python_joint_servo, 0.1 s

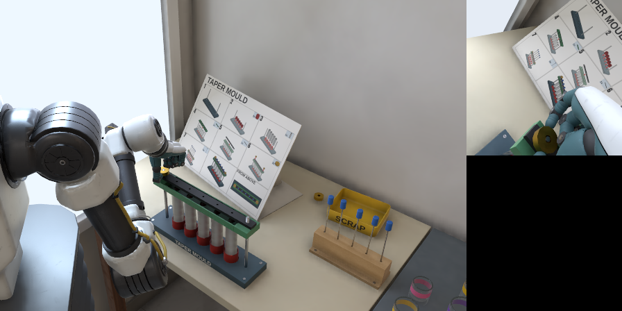R joints 0 14 120 -6 -89 33, 413 -333 948, 0 -1 -100, 86 -51 0, 18, tips 17 24 107, 17 68 107, 7 44 66, -9 40 59, -21 41 52. Torso joints 431. Base. Camera -649 -319 1729, 81 -15 -56, -17 -98 1
arm.servo_j([0.005, 0.245, 2.090, -0.108, -1.547, 0.570])
arm.gripper.move(0.018)
arm.move_thumb(0.017, 0.024, 0.107)
arm.move_index(0.017, 0.068, 0.107)
arm.move_middle(0.007, 0.044, 0.066)
arm.move_ring(-0.009, 0.040, 0.059)
arm.move_little(-0.021, 0.041, 0.052)
torso.move(0.431)
base.move(0.000, 0.000, 0.000)

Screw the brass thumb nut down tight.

arm.servo_j([-0.084, 0.536, 2.141, 0.370, -1.366, 0.329])
arm.gripper.move(0.017)
arm.move_index(0.018, 0.069, 0.107)
arm.move_middle(0.007, 0.044, 0.067)
arm.move_ring(-0.009, 0.040, 0.060)
arm.move_little(-0.022, 0.041, 0.054)
